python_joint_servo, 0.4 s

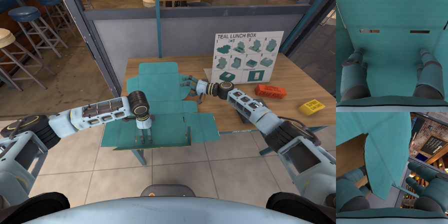R joints 51 33 -60 60 139 -41 -111, 648 -90 879, 44 86 -26, -22 38 90, 62, tips 18 -40 120, 19 38 120, -19 38 120, -19 -38 120. L joints 59 38 -80 108 61 -88 -107, 418 106 796, 5 0 -100, 100 6 5, 112, tips 18 67 131, 19 -66 131, -19 -66 131, -19 67 131. Torso joints 666. Base. Head 0 54. Camera 125 -1 1356, 58 0 -81, 0 -100 0
right.servo_j([0.883, 0.575, -1.051, 1.048, 2.421, -0.709, -1.943])
right.gripper.move(0.062)
right.move_thumb(0.018, -0.040, 0.120)
right.move_index(0.019, 0.038, 0.120)
right.move_middle(-0.019, 0.038, 0.120)
right.move_ring(-0.019, -0.038, 0.120)
left.servo_j([1.023, 0.655, -1.391, 1.893, 1.065, -1.531, -1.873])
left.gripper.move(0.112)
left.move_thumb(0.018, 0.067, 0.131)
left.move_index(0.019, -0.066, 0.131)
left.move_middle(-0.019, -0.066, 0.131)
left.move_ring(-0.019, 0.067, 0.131)
torso.move(0.666)
base.move(0.000, 0.000, 0.000)
head.move(0.000, 0.948)

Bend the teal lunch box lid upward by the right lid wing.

right.servo_j([0.951, 0.621, -1.016, 1.073, 2.329, -1.082, -2.263])
right.gripper.move(0.058)
right.move_thumb(0.019, -0.036, 0.119)
left.servo_j([1.013, 0.632, -1.391, 1.828, 1.099, -1.528, -1.907])
left.gripper.move(0.102)
left.move_thumb(0.019, 0.066, 0.132)
left.move_index(0.019, -0.063, 0.131)
left.move_middle(-0.019, -0.065, 0.131)
left.move_ring(-0.019, 0.066, 0.131)
